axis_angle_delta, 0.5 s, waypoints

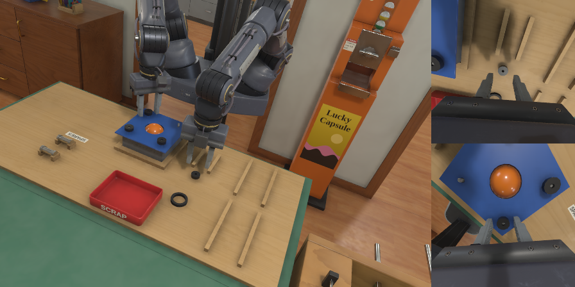R 459 -142 90, 0 0 -100, 67 -74 0, 42. L 613 54 75, 0 -1 -100, 2 100 -1, 40. Base. Camera 1283 116 634, -81 -3 -59, -17 97 18

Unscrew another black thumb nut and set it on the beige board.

right position: 0.1 0.0 0.0; gripper: 0.0
left position: 0.0 0.0 0.0
